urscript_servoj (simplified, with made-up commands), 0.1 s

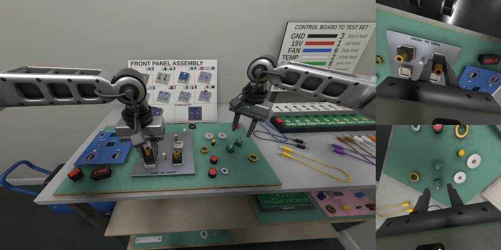R joints 96 46 -88 96 -85 96 -86, 468 -214 87, 0 0 -100, 69 73 0, 42. L joints 107 35 -101 112 -78 84 -104, 387 105 74, 0 0 -100, -1 100 0, 29. Torso joints 328. Base. Camera 127 -4 376, 80 -4 -60, -4 -100 0
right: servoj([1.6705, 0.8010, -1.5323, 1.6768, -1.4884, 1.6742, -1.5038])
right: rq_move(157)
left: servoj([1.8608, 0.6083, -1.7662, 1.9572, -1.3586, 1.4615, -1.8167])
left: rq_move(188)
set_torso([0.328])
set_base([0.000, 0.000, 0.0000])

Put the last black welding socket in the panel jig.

right: servoj([1.6580, 0.8109, -1.5381, 1.6723, -1.5009, 1.6621, -1.4992])
left: servoj([1.8591, 0.6082, -1.7661, 1.9592, -1.3596, 1.4602, -1.8156])
left: rq_move(209)
